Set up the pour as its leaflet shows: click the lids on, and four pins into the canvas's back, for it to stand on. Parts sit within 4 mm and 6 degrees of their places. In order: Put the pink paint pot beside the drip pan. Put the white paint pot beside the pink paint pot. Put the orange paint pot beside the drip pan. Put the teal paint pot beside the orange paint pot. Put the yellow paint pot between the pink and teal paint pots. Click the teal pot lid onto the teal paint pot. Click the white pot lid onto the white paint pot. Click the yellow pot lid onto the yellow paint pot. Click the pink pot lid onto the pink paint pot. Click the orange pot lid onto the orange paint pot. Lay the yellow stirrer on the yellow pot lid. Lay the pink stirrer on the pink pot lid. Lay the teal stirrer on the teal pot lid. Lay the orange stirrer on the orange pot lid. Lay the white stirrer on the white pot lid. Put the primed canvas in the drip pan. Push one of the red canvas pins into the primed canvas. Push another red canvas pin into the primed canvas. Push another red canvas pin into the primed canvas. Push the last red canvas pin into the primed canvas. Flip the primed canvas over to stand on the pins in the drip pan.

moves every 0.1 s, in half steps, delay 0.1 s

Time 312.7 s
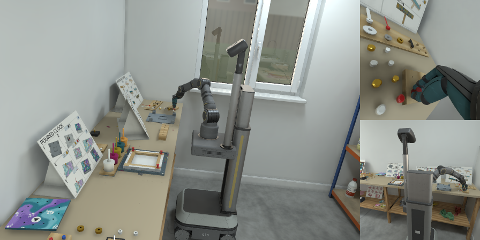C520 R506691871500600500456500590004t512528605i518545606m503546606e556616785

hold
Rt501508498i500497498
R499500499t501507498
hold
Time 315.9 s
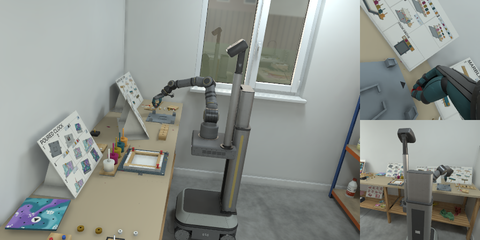C520 R468675812488599508406491468002t513531604i518545605m503546606e566613785

hold
hold
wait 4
R500500503
hold
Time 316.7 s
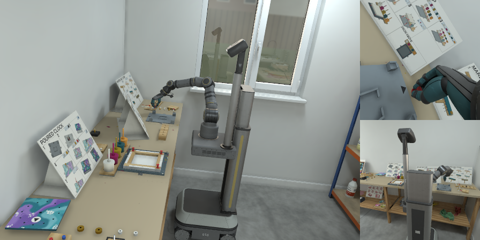C520 R467675810487599508408491463002t513531604i518545605m503546606e565614786

hold
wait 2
B499504500
B497511500
B495519500
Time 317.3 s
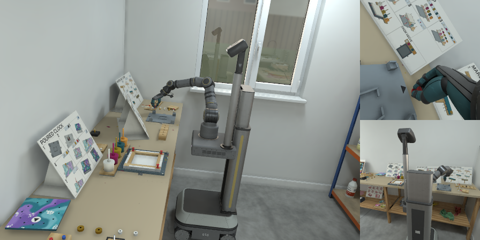C520 R467675810487599507407491463002t513531604i518545605m503546606e565615785

B493527500
B490535499
B488543499
B486550499
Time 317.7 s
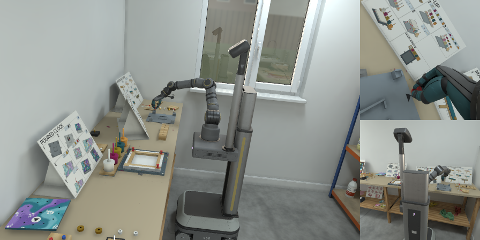C520 R469675798487599507407491463002t513531604i518545605m503546606e568615771

B485556499
B484561499
B482566499
B481570499
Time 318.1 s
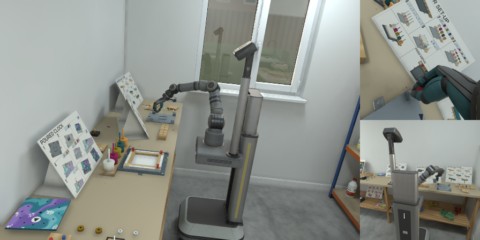C520 R474675775487599508407491463002t513531604i518545605m503546606e573615747

Rt499505499 B480573499
B480574499
R499500499 B480575499
B480575499
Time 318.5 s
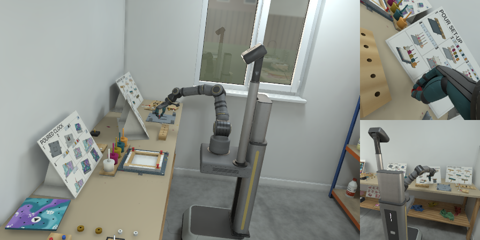C520 R480675745487599508407491464003t513530604i518545605m503546606e579615717

B480574499
B480571499
B481568499
B483565500
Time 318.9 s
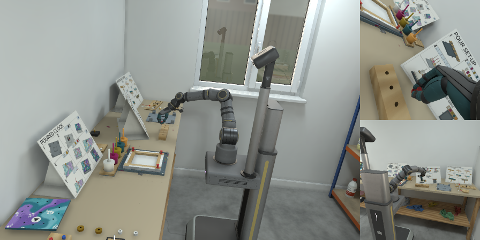C520 R486675719487599508407491464003t513530604i518545605m503546606e583615694

B484560500
B485554499
B487548499
B489541499
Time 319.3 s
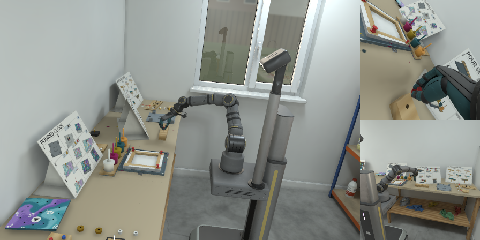C520 R491675694487599508407491464003t513530604i518545605m503546606e588615670

B491533500
B493525500
B495517500
B498509500
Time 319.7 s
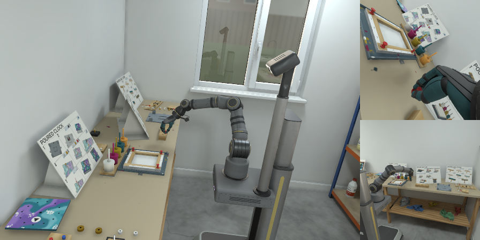C520 R494675679487599508407491464003t513530604i518545605m503546606e591615654

Rt500506498i499497499
hold
hold
hold
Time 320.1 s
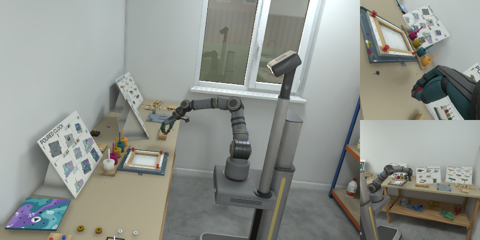C520 R494675678487599508407491464002t513531604i517545605m503546606e591615653

R482500471
R464500441
R444500410
R438498400
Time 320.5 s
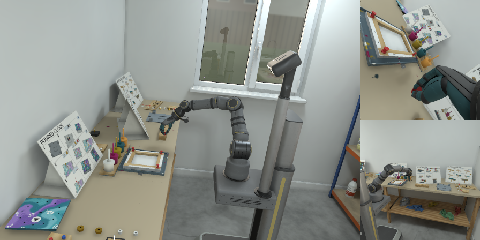C520 R490675672487599508407491464002t513531604i517546605m503546606e589613650

R434498393
R434500390
R434500390
R433500391500498500500
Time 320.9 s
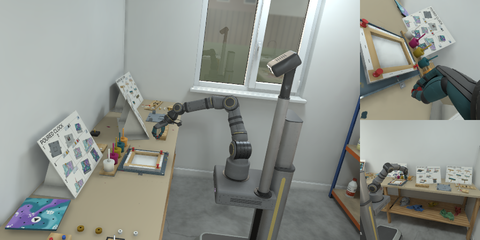C520 R479675653488599508407491464002t513531604i517546605m503545606e580610644

R433498391
R433498391
R435498391
R434498393501500501500
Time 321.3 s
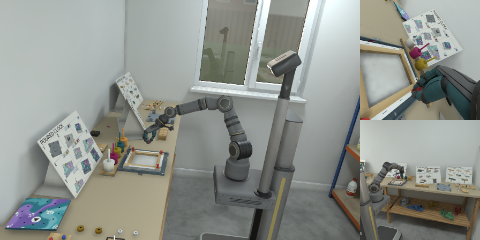C520 R467675634488599508407492463002t513531604i517546605m503545605e570610636

R433500391t500507497i500496498
R433500391t500508497i500495498
R434500390t500509497i500494498m500495498
R437504396
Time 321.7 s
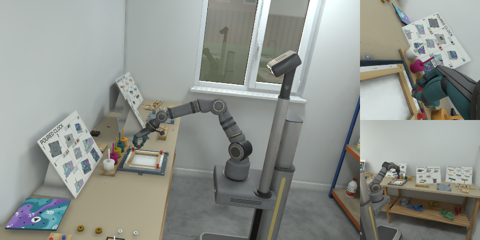C520 R457675617488599508407492463002t513531604i518545605m503545605e562612630

R447526411
R460546434
R478552463
R490540485
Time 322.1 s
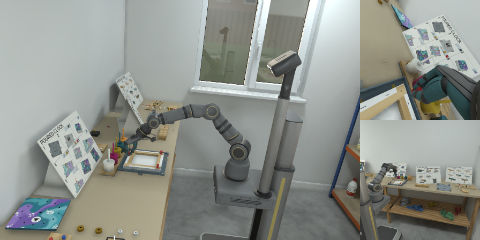C520 R447679600488599508407492463001t513531604i518545605m503545605e551617621

R499522499t500506498i500497499m501497498
R501512501
hold
hold
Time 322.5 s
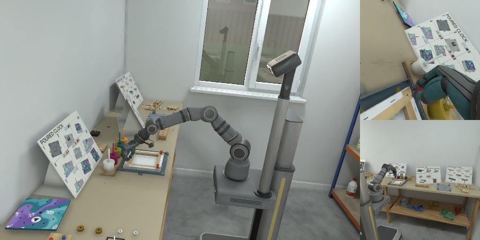C520 R446685598488599508407491463002t513531604i518545605m503545605e549619620

hold
R501506504
R502512506
R502514506
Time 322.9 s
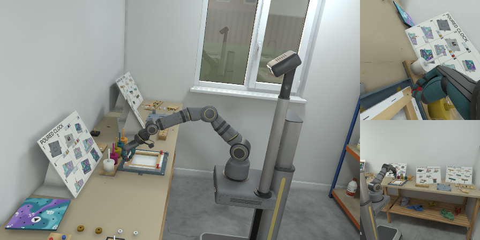C520 R446686598487599508407491463002t513531604i518545605m503545605e549619620

hold
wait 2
R501500499
R504500499
hold
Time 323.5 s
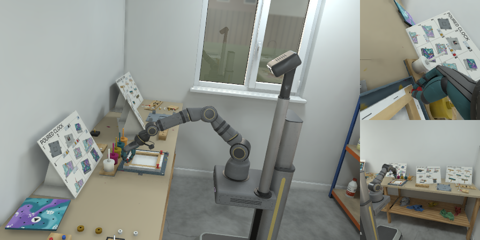C520 R446687599488599508407491463002t513531604i518545605m503545605e549619620

hold
hold
R499504499
R499508499
R499516499
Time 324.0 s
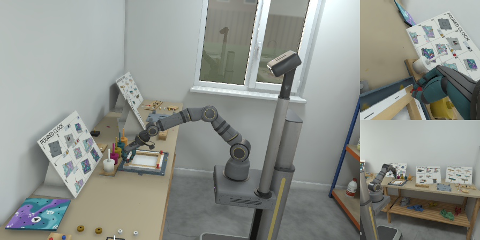C520 R447687598488599508407491463002t513531604i518545605m503545605e549619620

R500520500
R501530501t501507498i499496498
R501536501t501508498i499495498
R501540501t501509497i499494497
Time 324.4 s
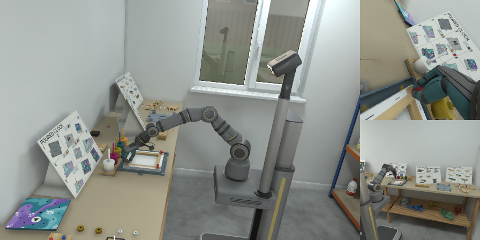C520 R446688598486599508407490463001t512531603i518545605m503546605e549620620

R501544501t501507498i499495498
hold
Rt502506499
hold
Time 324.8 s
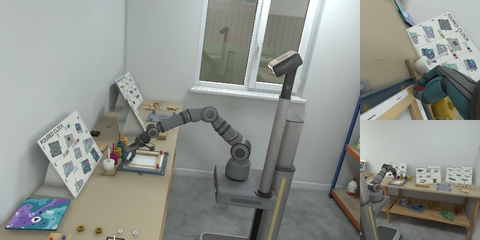C520 R447689598485599508408489463001t511534602i518546605m503548606e549620620

hold
R500530503
R500520503
R500510503
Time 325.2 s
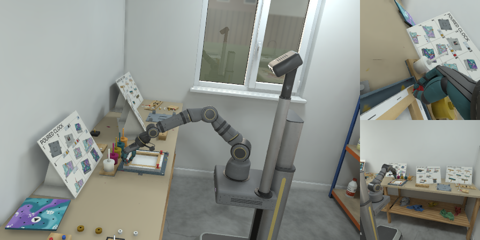C520 R447688598486599508407490463001t511534603i517546605m503548606e549620620

R500500503
R500496503
R500492503
R500492503
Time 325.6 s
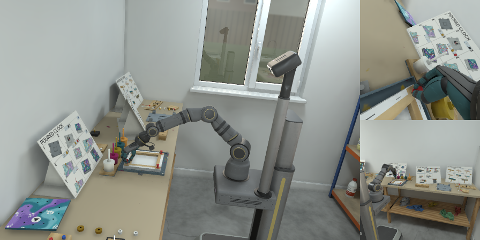C520 R447688598488599508407491463002t512532604i517546605m503547606e549619620

R499492501t501505498i500496498m501496498
hold
hold
Ri500496499
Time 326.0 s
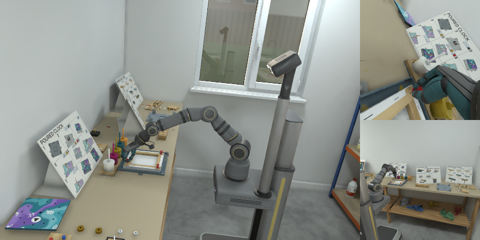C520 R447687598487599508407491463002t512532604i518546605m504547606e549619620

hold
hold
R501500501500500503500
R501500501501498504500
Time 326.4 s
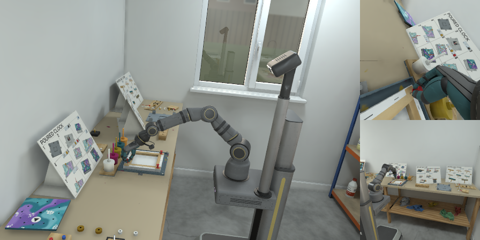C520 R447687598487599508407491463002t512532603i518546605m504547606e549619620

R501500501501500507500
R503502500
R503502500500500506500
R503502500501500507500
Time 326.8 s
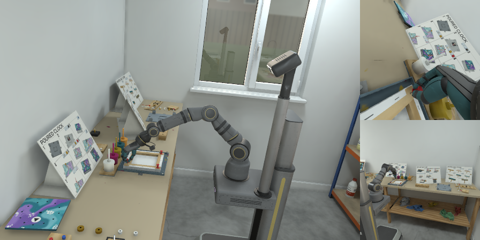C520 R447687598484598509408488463002t512532603i518546605m504547606e550618620

R501500501501500507500
R503500500501500507500
hold
R501500501500500506500
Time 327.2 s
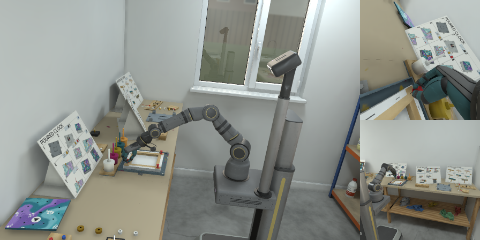C520 R447687598480598509408485463002t512532603i518546605m504547606e551617619

R501500501501500504500
Rt500506498i499497499
hold
hold
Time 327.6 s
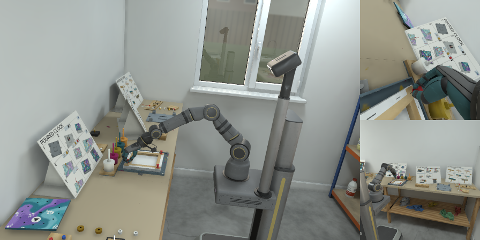C520 R447687598478597509409483463002t512532603i518546605m504547606e552616619

hold
R500504503
R500506503
R500508503
R500506500
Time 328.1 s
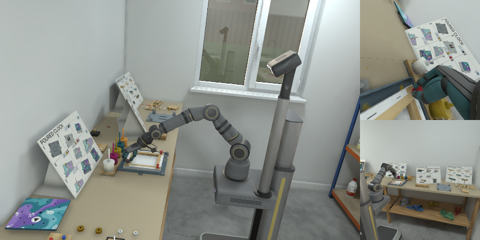C520 R447688598478597510409483463002t512532603i518546605m504547606e552617619

R500508500
Rt500507498
Rt500508497i500495498m500495498
R500504503500500500500t500509497m500494498
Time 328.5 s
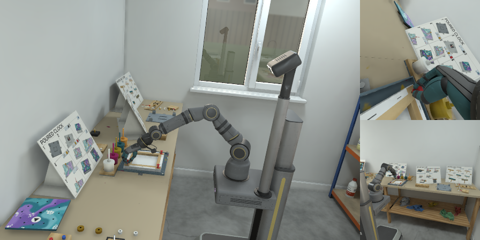C520 R447689598477597510409482463002t512532603i518546605m504548606e551617619

hold
Ri499495498
Rt501508497
hold
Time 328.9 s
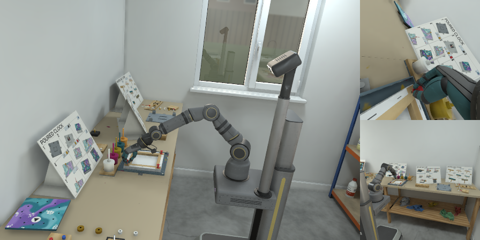C520 R447689598477597510409482463001t511533603i518546605m503548607e551617619

hold
R500510503
R500516503
R501522504
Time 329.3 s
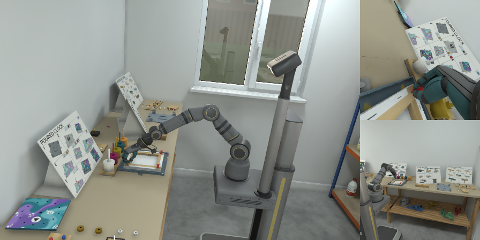C520 R447689598477597510409482463001t511533603i518546605m503548607e551617619

R501526504
R501526504
R500526503
hold
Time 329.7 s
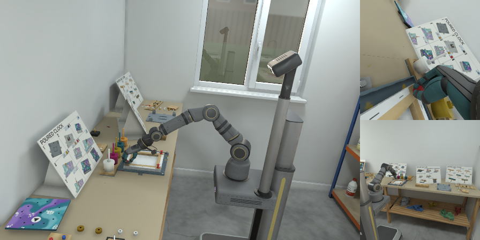C520 R447690598476597509409481463001t511534603i518547605m503548607e551617619

R500520503
hold
hold
R500524503
R500526503
R500528503t503506499i499493498m500493497
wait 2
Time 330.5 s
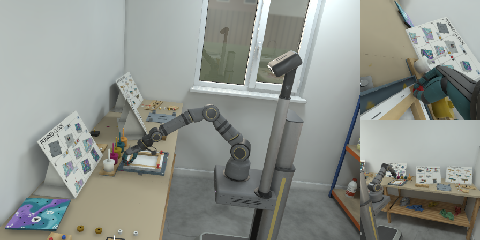C520 R447691598476597509409481463001t511534603i518546606m502548607e551617619

R500516503t502503499i500496498m501497498
R500504500t500500499i500500499m501500500
R500502500t500499500i500501500m501501500
R500498500t500498500i500502500m500502500
R500490500t500498500i500503500m500502500
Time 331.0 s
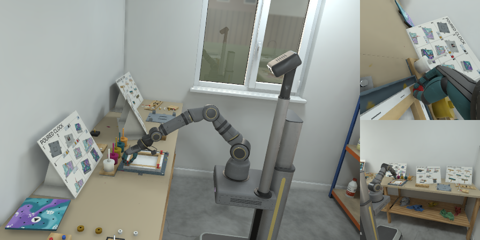C520 R447691598477597510409482463003t511533602i518548605m503549607e551617619

R500474500t500497500i500503500m500503500
R500434500t501488501i500510500m500511499
R501402504499502499500t501483502i500514500m500510498
R509398522495512494500t502479501i500515500m500514498
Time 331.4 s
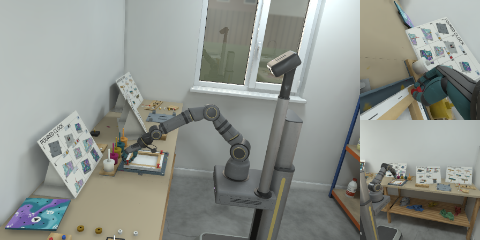C520 R447684598477597510409482463016t511526603i518554605m503556606e554614619

R516422539491524490500t501488501m500509499
R519456555488534484500t501495500
R522480561487540482500
R523496562487540479500
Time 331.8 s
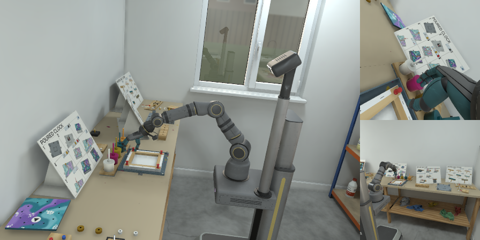C520 R450671605485599507403487477042t512511604i518566605m503567605e558611618

R523500562487540482500
R521500554488534484500e502500509
R516500542491526487500
R510500526
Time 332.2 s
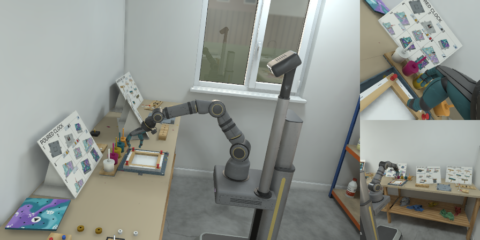C520 R454671614496600502400496499042t512512604i518567605m503567605e559610618

R504500513499506496500
hold
hold
hold
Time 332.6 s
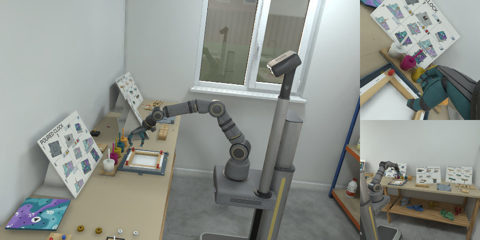C520 R455671617500600500400500505042t513512604i518567605m503567605e559610619

B496500500
B485499500
B468498501
B453496501
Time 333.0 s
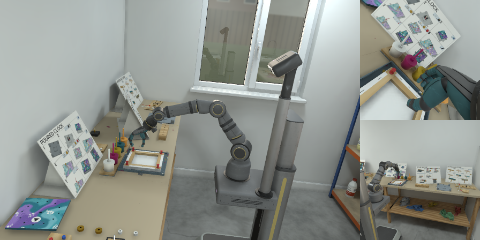C520 R458672617500600500400500505042t513512604i518567605m503567605e561610619

B444495502
B443495502
B447496502
B458497501
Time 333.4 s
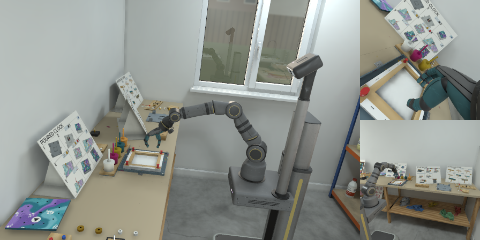C520 R483671616500600500400500505042t513512604i518567605m503567605e586610619

B473498500
hold
hold
hold
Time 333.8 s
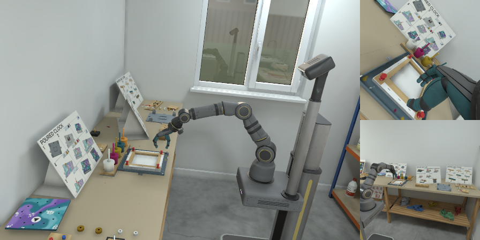C520 R490671616500600500400500505042t513512604i518567605m503567605e593611619

hold
hold
hold
R499524501
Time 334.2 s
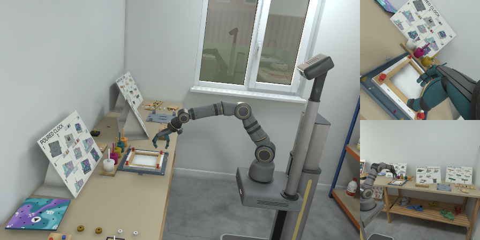C520 R490671616500600500400500505042t513512604i518567605m503567605e593610619

R498552504
R497580505
R497588505
R497586503499502501500
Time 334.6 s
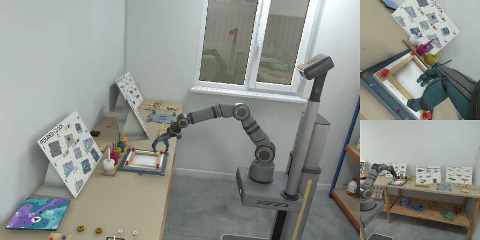C520 R489683617500600500400500505042t513512604i518567605m503567605e590613620

R499572501
R500552503
R501532501
R500516500
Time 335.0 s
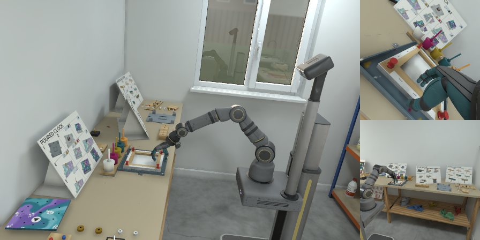C520 R489693617500600499400500506042t513512604i518567605m503567605e587615620

R500506500
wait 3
Rt500503500i500497500m500498500
Rt500505500i500495500m500495500
Rt500505500
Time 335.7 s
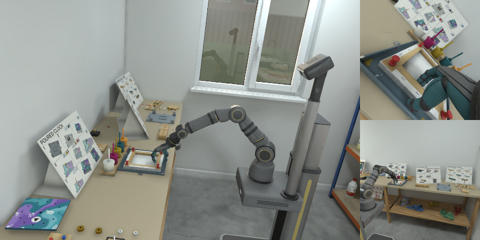C520 R489694617499600499400499505040t513513604i518566605m503566605e587616620

Rt500504500i500495500m500495500
Rt500504500i500495500m500496500
Rt500504500i500495500m500496500
Ri500495500m500496500
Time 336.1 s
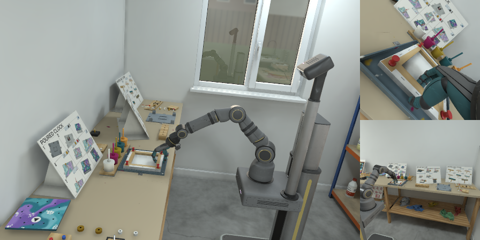C520 R489694617499600499400499506030t513518604i518560605m503560605e587616620

Rt500504500i500495500m500495500
Ri500497499m500499499
Rt501514497i499491498m501497499
Rt502523492i499486495m501494497
Rt502525491i499484495m501492497
Rt502525491i499483494m500491497
hold
R499500501
Ri500483495
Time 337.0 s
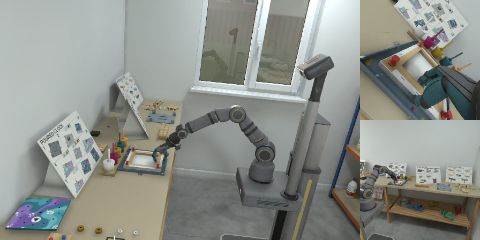C520 R489694617499600499400499505024t512521604i517557605m503558605e587616620

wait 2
R510472499
R526448499500500497500
R561446496500500494500
R591470494500500492500
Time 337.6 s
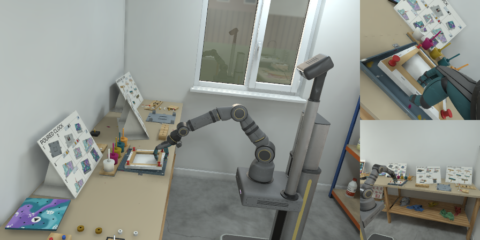C520 R493688617501600500400501506024t512521604i518558606m503558605e592611620

R607494493501500489500
R598506493499500490500
R565516495499500493500
R534522499
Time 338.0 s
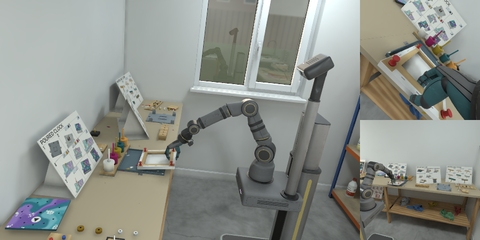C520 R510688616506600500400506506024t512521604i518558606m503558605e603604617

R510518499
R503512500
hold
hold
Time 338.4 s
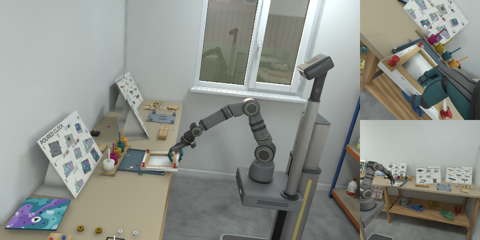C520 R511691616506600500400506506024t512521604i518558606m503558605e603604617

hold
Rt502512497i500491498m500495499
Rt500499500i500499500m500499500
Ri500501500m500501500
Rt500499500i500502500m500502500
Rt500499500i500503500m500503500
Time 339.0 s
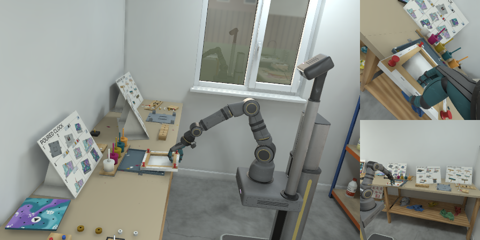C520 R512691616506600500400507506028t512519604i518559606m503559605e603604617

Rt500498500i500503500m500503500
Rt500492500i500509500m500508500
R499500501i500511500m500508500
Ri499510499
Rt500498500i499507499m500504500
